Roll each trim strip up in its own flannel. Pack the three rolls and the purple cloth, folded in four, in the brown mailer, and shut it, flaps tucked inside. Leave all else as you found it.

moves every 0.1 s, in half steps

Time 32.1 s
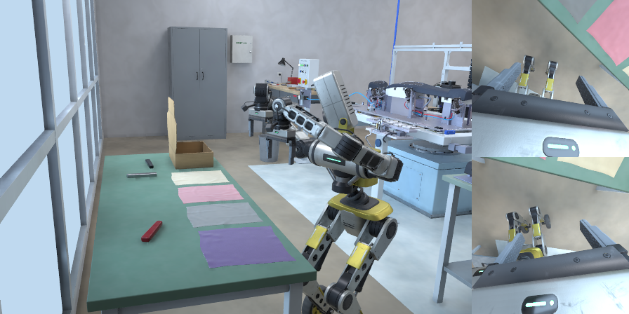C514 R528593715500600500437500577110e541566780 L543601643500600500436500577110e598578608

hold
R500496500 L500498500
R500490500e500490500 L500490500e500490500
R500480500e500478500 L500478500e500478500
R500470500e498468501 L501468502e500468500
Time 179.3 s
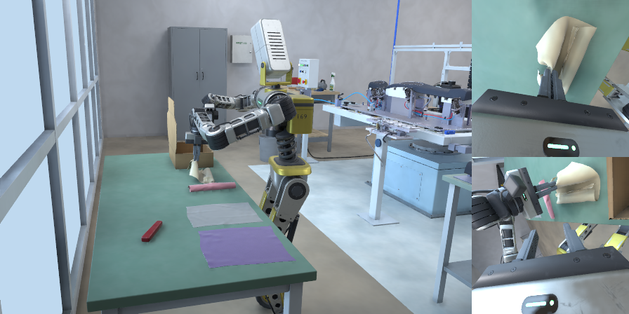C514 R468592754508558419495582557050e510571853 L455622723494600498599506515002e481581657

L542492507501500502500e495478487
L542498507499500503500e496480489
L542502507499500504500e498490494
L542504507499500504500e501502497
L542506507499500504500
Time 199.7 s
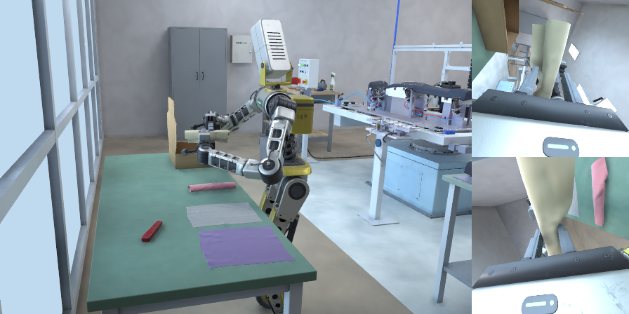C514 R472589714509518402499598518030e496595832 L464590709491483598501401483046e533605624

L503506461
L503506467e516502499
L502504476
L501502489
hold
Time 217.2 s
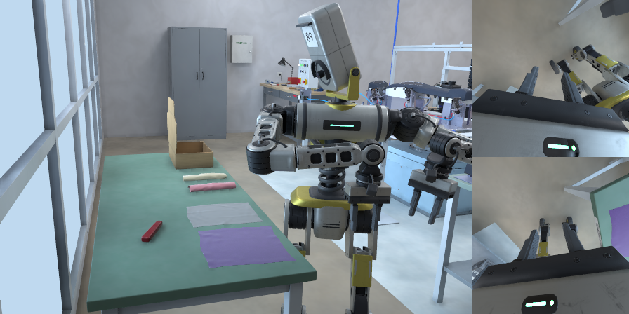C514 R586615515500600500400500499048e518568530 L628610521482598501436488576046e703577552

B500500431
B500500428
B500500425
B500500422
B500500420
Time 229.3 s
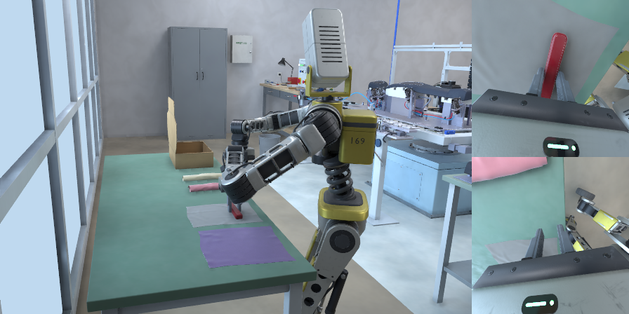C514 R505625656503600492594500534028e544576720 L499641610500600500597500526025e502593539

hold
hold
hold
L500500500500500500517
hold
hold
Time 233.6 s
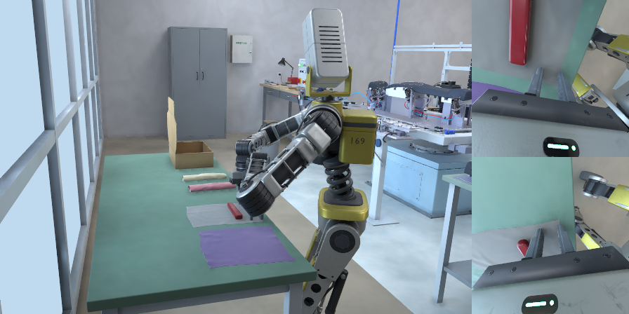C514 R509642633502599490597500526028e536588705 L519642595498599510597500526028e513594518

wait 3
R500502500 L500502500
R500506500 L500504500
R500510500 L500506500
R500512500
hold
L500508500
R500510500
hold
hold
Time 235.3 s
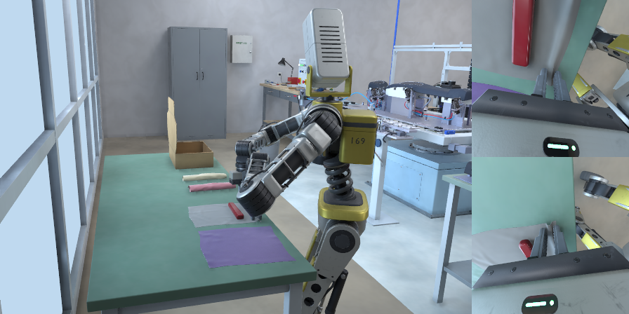C514 R509642633502599490597501526014e536588705 L519642595497599510597500526011e513594519

R502508499499500498495 L499506498500500500495
L500506500500500500496
R500510500500500500497
L500508500500500500497
hold
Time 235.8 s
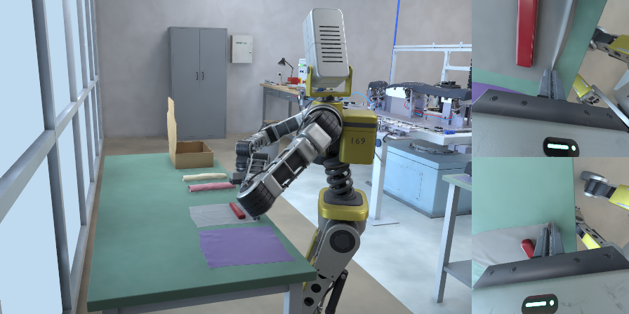C514 R509642633502599490597501526006e536588705 L519642595497599510597501526002e513594519

hold
R503510501501500497497 L500506500
L500506500499500498497
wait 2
L500508500500500500504
R503510501499500498504
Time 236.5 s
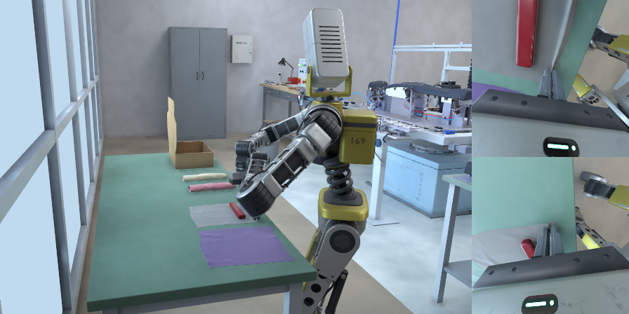C514 R509642633502600490597501526005e536588705 L519642596497599510597500526002e513594519

L499506498
hold
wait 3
R500506500 L499502498
R500502500 L499496498
R496494499 L497490499
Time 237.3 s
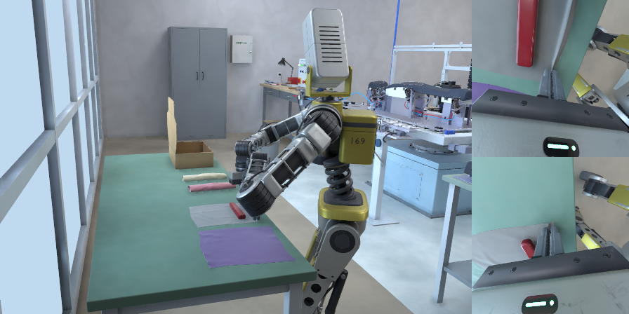C514 R509642633503599490597500526006e536588705 L518642595497599510597500526002e513594518

R493486498501502497500 L497484497499500498500
R490482497 L492482496501500496500
R489482498501500496500 L489482498
R487484498501500496500 L486484496501500497500
R486488496501500496500 L485486494501500496500
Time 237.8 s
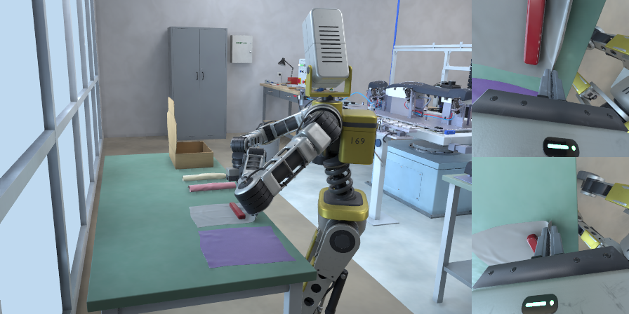C514 R507638632506599490597497525005e533586703 L516637595500599510597498526002e512592517

R484488495502500495500 L484490495502500493500
R484490495502500493500 L484492497502500493500
R484492495502500493500 L484492495502500493500
R484492497502500493500 L482492496502500493500
R482494496502500493500 L482496496502500493500
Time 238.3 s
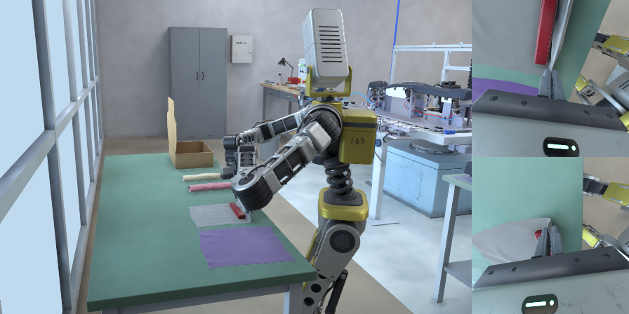C514 R502635631512599492596491525005e530584699 L512635593506599512596491526002e512589515

R482498496502500493500 L482500496502500493500
R482502496502500493500 L481500494502500493500
R482504496502500493500 L481502494502500493500
R482504496504500492500 L482504496503500490500
R484506495504500492500 L484506495503500490500
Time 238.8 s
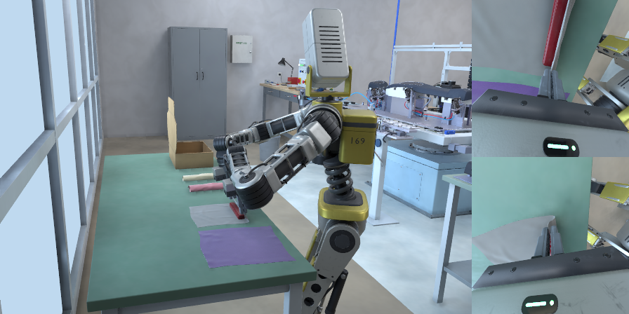C514 R497635630519598494595483525005e526583693 L507635592514598514595483525002e512587514

R484508495502500493500 L485508494502500493500
R484510497502500493500 L486510496502500493500
R487512498502500493500 L486512496502500493500
R489514498502500493500 L488514496502500493500
R490512497502500493500 L490512497500500494500
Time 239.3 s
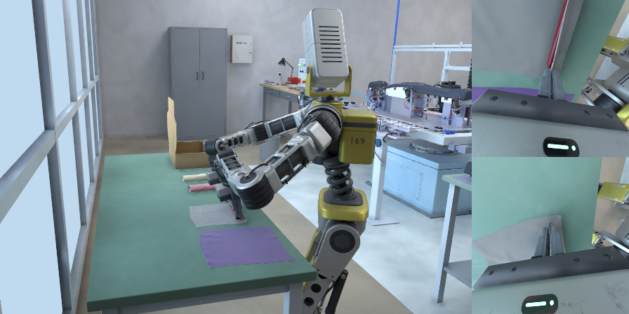C514 R493638629526596496594476525005e524583687 L503638591520597516594476525002e512587513

R493510498 L493510498501500496500
R496508499
R498508501 L499508498
R500508500502500499500
hold
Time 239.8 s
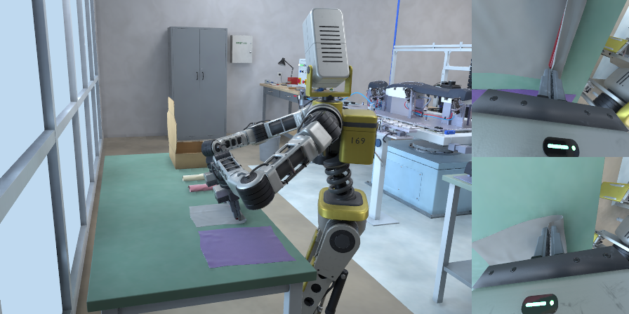C514 R492639628528596497593474524005e523583685 L502638591522596517593474524002e513587513

hold
R496508499 L497510497
R493510498499500503500 L492514496
R491512499 L490516497496498499500
R491514499 L492518496
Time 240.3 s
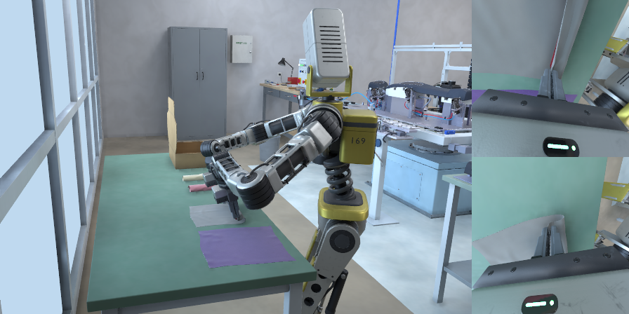C514 R491639628528596496593474525005e523582684 L501638591522596517593474525002e512587513

hold
R498514501 L499518496
R503512501500498500504
hold
R500498500501500502500
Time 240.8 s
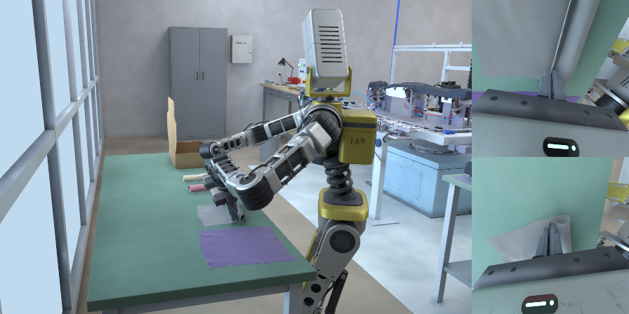C514 R491641628528596496593474525002e523583684 L500641590522596516593474526002e512588514

hold
hold
hold
R500500500500500500516 L500502500500500500516
hold
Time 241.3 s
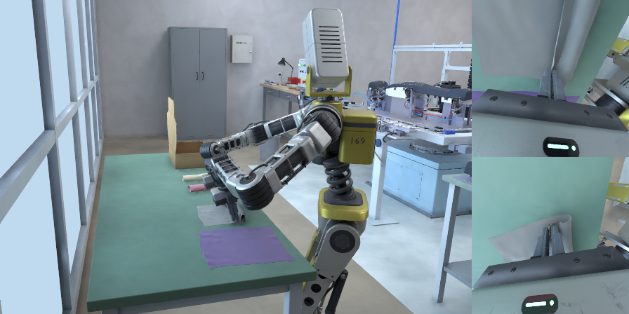C514 R490641628527596497593475525019e523583684 L500641590522596516593474526007e512588514

R500500500 L500500500
hold
hold
L500500500
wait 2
R490496497498500505530 L497500499501500502509
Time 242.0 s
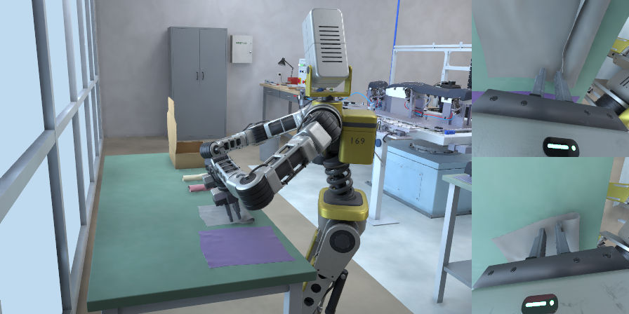C514 R490641628527596497593475525018e523583684 L500641590522596516593474526018e512588514

R481490494498500511500 L496498499499500504500
R466476495497500516500 L491496499498500507500
R457462498493500517500 L487494498499500509500
R465456508491496516500 L484492497499500511500
R481460517488490515500 L484490497499500511500
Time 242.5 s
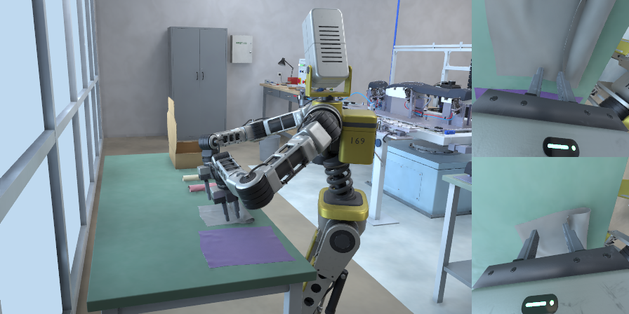C514 R482633628514599492596489527048e522579686 L498639590516598515595481526027e512587513

R493464522486484513500 L482486498498500511500
R498468524484482510500 L482482498497500510500
R502472525484480510500 L480480498497500510500
R507476525484480510500 L478480499497500510500
R512478528484480510500 L479482501498500507500
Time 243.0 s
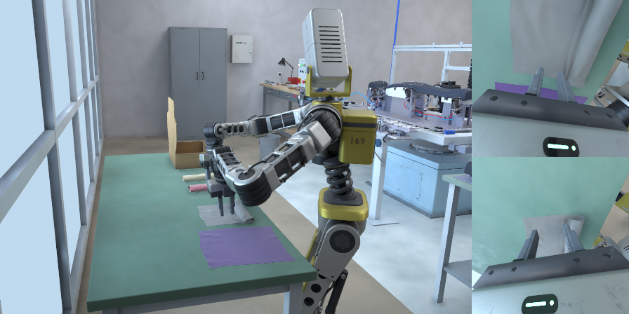C514 R482625634506598479590504543048e527577699 L492635589506599513596491526027e511585513

R514480529482480510500 L479486501498500505500
R514478527482480510500 L478488503495500504500
R515478526484482510500 L479490505495500504500
R517478524484482510500 L479492505494500502500
R518478521482480510500 L475492507494500502500
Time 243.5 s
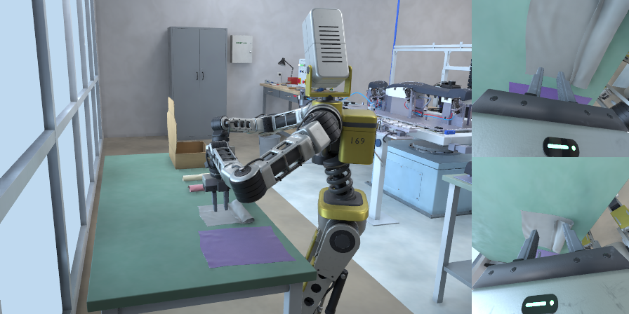C514 R486619641501594465580520557048e536578711 L487631590503600509596495526027e507584517

R518478521483480512500 L475492508494502502500
R519476519486484513500 L475492508494502502500
R518474515486486515500 L475494508494500502500
R520474514487486517500 L476496510494500502500
R520474516485486518500 L474496511494500502500
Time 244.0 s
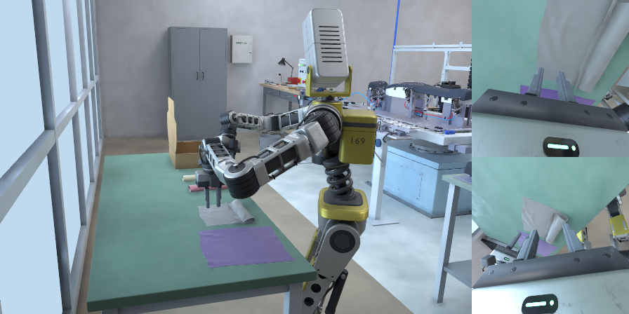C514 R491612646495588452566539564048e546578720 L480630592502600504597498526027e503583523

R522474516485486518500 L476496510
R524474515486486520500 L476498510497500503500
R524472515486486520500 L478500510497500503500
R527472516485486518500 L479502512
R529474516487486517500 L479504512
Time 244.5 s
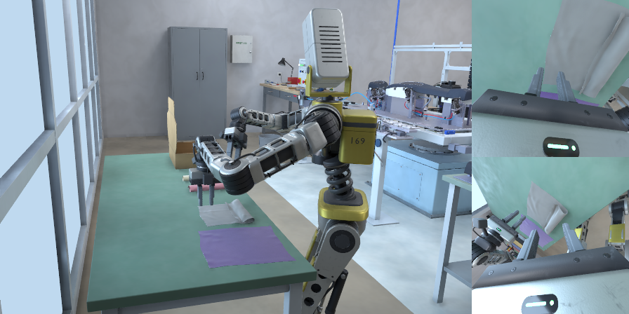C514 R497604650487578439548559565048e559577728 L474629595500600500597500526027e500582528

R530474513488486519500 L479508512
R530472513486486520500 L480510511
R532472514486486520500 L481512513
R534472514485486518500 L481514513
R536472511485486518500 L481516513
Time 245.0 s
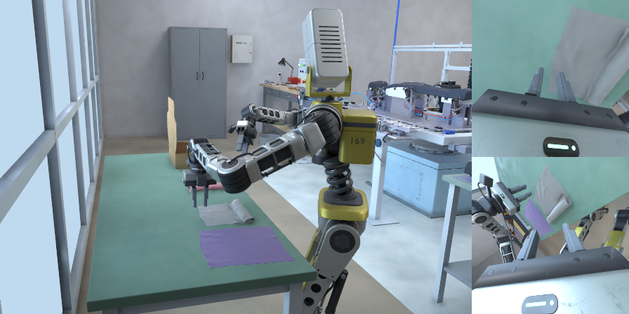C514 R506597654482567428528574562048e574574734 L468632599500600500597500526027e499583533

R535472509485486518500 L482516510
R530478507488488515500 L486514509
R523484505493492511500 L490510508
R511492502496496506500 L493506504
hold
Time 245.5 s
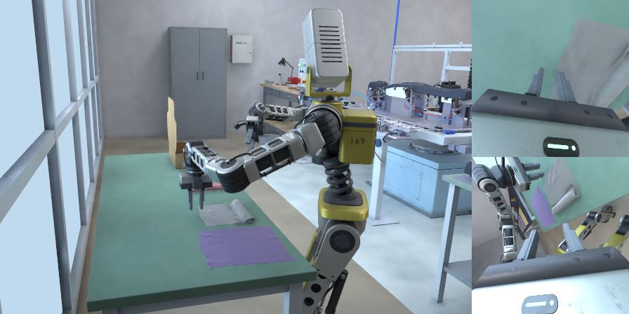C514 R513592656482558420513582556048e584570737 L465635601500600500597500526027e498584537

hold
hold
L512504504
L526508508
L536514511
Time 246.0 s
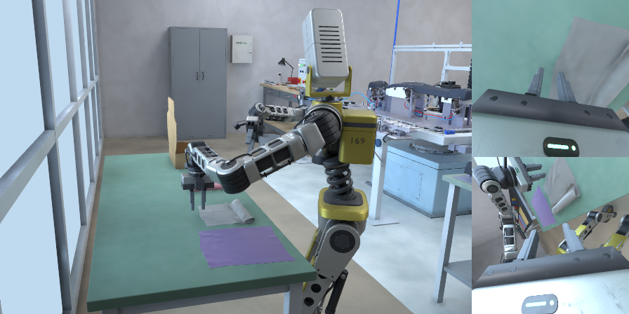C514 R513592656482557420513582556048e584570737 L467636602500600500597500526027e498585536

L536516513
L527518510
L512516504
L504516501
L503516501
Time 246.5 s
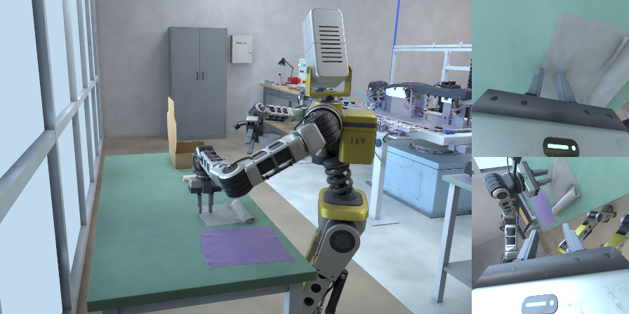C514 R513592656482558420513582556048e584570737 L473640604500600500597500526027e500588536

L502512499
L500506500
hold
L500502500
hold
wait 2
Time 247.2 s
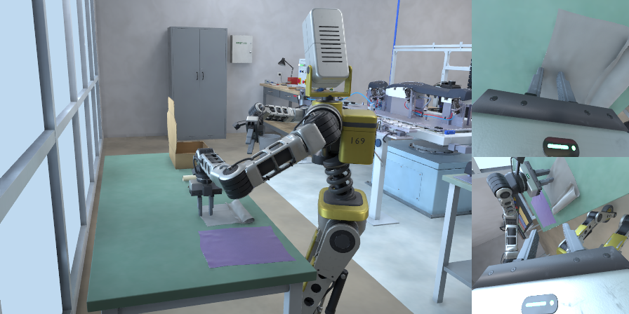C514 R513592656482558420513582556048e584570737 L473642604500600501597500526027e500588536

L500504500
L500506500
L500508500
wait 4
L500508500499500498493
hold
L502508499500500500493
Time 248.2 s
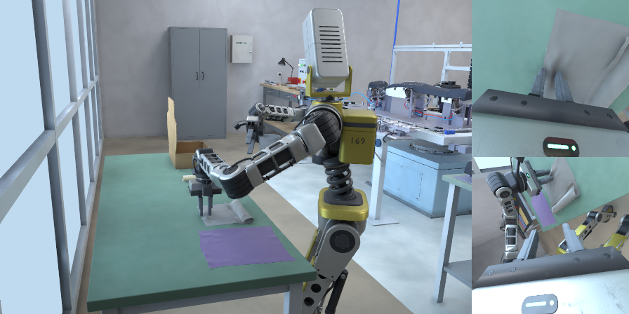C514 R513592656482558420513582556048e584570737 L473642604500600500597500526014e500588537

hold
L502508499499500498495
hold
L499508498500500500497
hold
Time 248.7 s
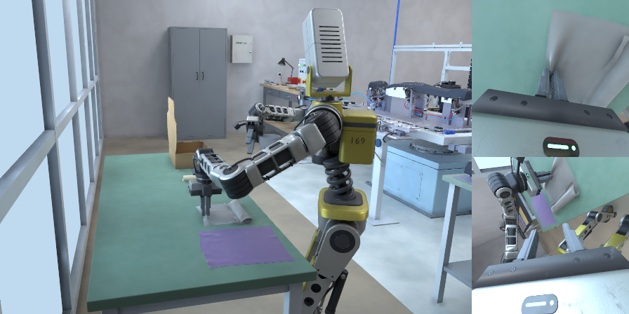C514 R513592656482558420513582556048e584570737 L473642604500600500597500526007e500588537

hold
L501510497
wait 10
L502496499
L504488501497500499500
L510474503
L514462504
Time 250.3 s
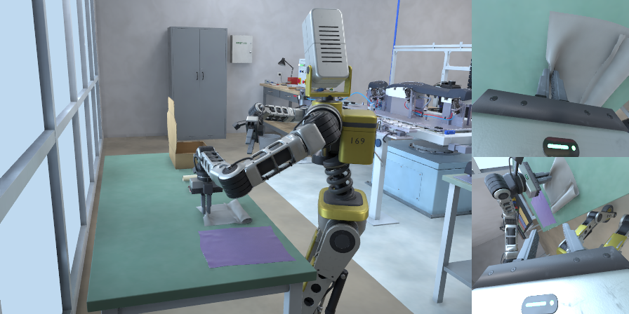C514 R513592656482558420513582556048e584570737 L474640604500600500597500526007e500588537

L516458505498498501500
L521460506499498503500
R500500500 L526462508499500504500
L528466507
L530470509499500503500
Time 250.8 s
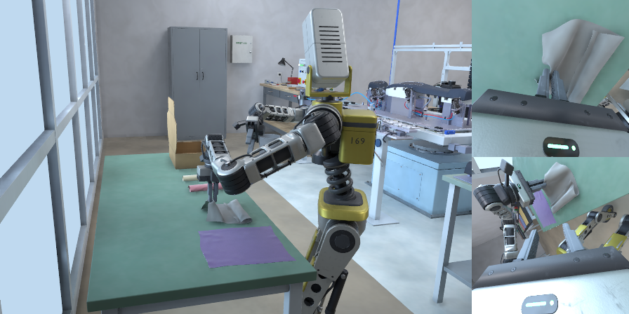C514 R513592656482558420513582556048e584570737 L480629606497600499596503526007e498585537

L533474510499500503500e491482503
L537476510499500503500e486472503
L539478510499500503500e487470505
L542484511499500503500e489478506
L542490511499500503500e491486511
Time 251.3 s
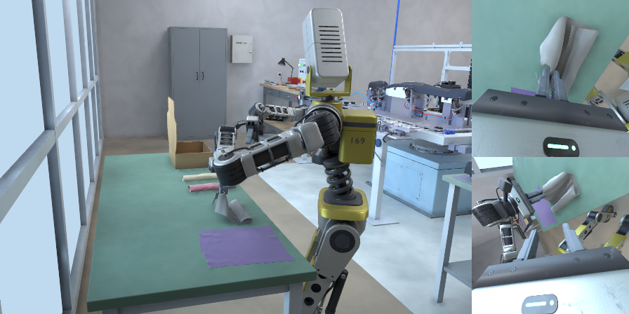C514 R513591656482558420513582556048e584570737 L490623608494600498596506526007e496579538

L542498511499500503500e492486513
L544502512499500504500e491484516
L544504512499500504500e492488520
L542506511499500504500e494494521
L540506512499500504500e493490523
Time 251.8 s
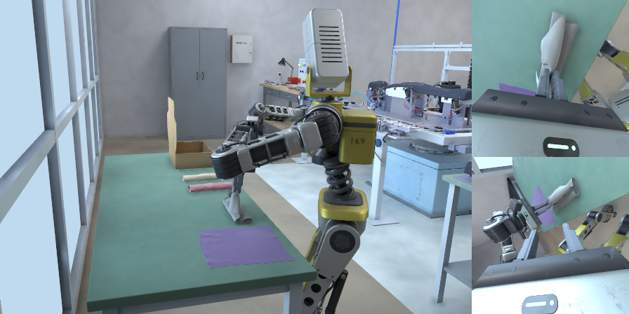C514 R513591656482558420513582556048e584570737 L502623611490599497596511526007e493576543

L542510511499500503500e494494525
L542516511499500503500
L537520510499500503500
L535526509499502503500
L534530507499500503500
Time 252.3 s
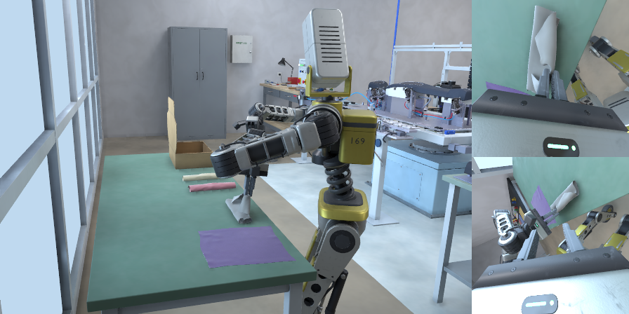C514 R513592656482558420513582556048e584570737 L512628614487599496596514526007e493578550

L532532508499500503500
L529532509499500503500
L526536508501500502500
L523538507501500502500
L518532502
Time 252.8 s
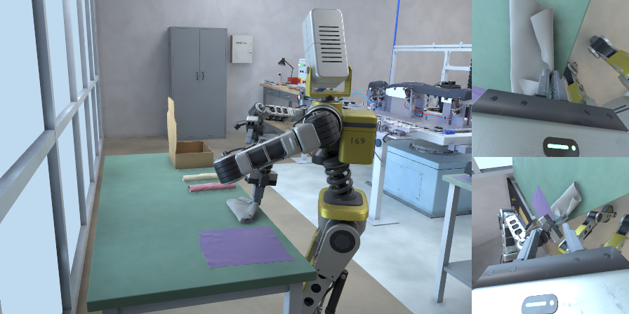C514 R513592656482558420513582556048e584570737 L520637616484599495595516526007e495585555

L511522502
L505512502
hold
hold
hold
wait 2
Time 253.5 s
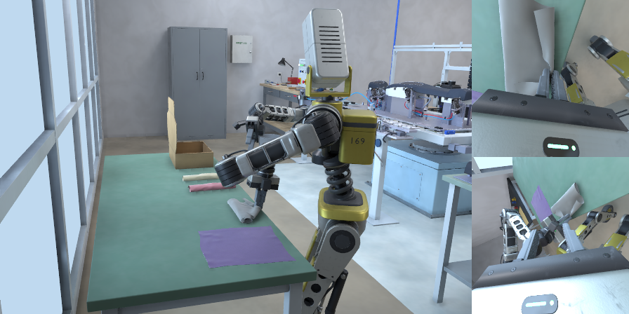C514 R513592656482558420513582556048e584570737 L521640617484599495595516526007e496586556

L500500500501500502509
hold
hold
hold
hold
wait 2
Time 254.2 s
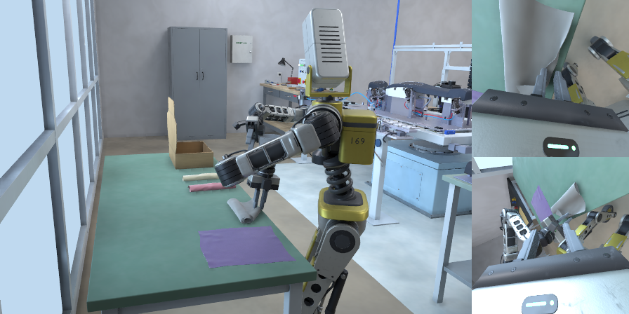C514 R513592656482558420513582556048e584570737 L521640617484599495595517526016e496586556

L511498502499500498500
L520492504501502496500
L518474504502502493500
L510458503503500490500e492480501
L491454503501500491500e480454496
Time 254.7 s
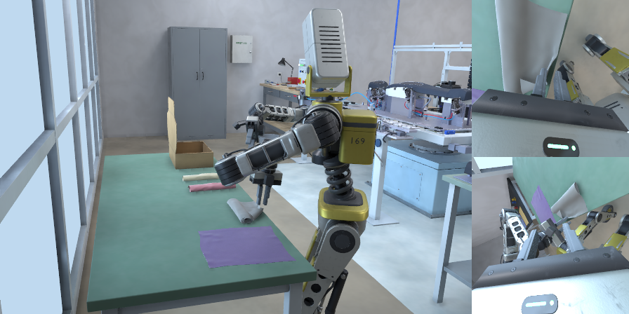C514 R513592656482558420513582556048e584570737 L525635618488599497596512526016e496585557

L471458502502500493500e478446486
L457466498502500493500
L450476496502500493500
L450488496502500493500
L450498496502500493500
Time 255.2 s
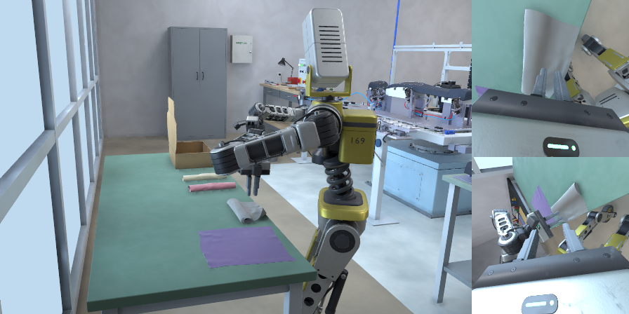C514 R513592656482558420513582556048e584570737 L514627617495600498597505526016e492576550

L449504494502500495500
L449506494502500495500
L458508495501500496500
L470508498501500496500
L483504500
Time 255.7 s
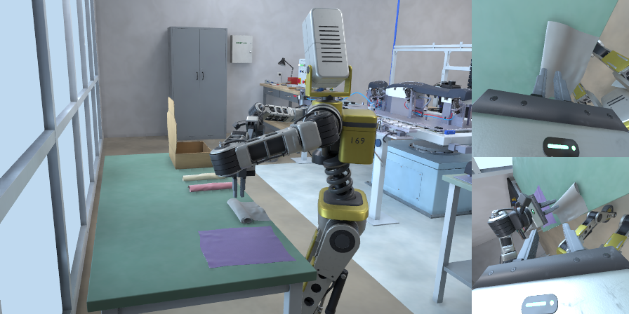C514 R513592656482558420513582556048e584570737 L502629616500600500597500525016e493575545

L494502500
L500500500
hold
L500500500500500500537
L502506499
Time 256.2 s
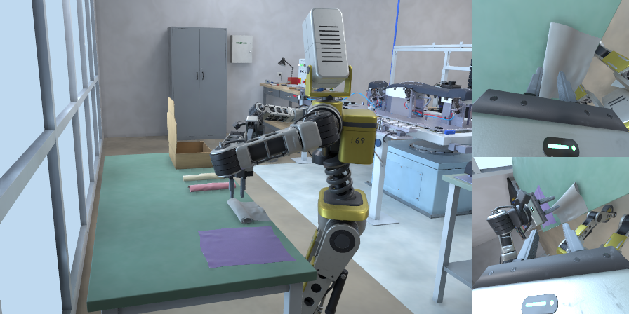C514 R513592656482558420513582556048e584570737 L502629616501600500597500525045e493575544

L504510501
L505518502501498502500
L505524502
L504528501
L502528499
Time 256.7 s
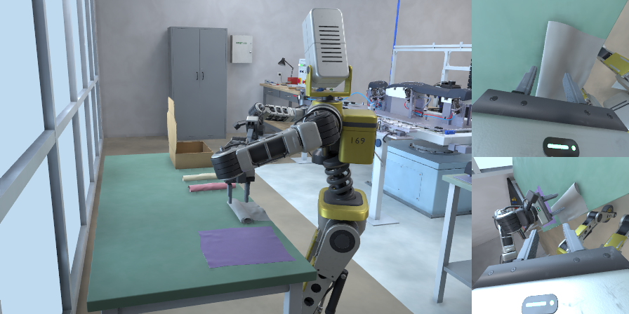C514 R513592656482558420513582556048e584570737 L503635616500600500596500526053e494578545

L502530499
L502530499
L502526499
L501520502
hold
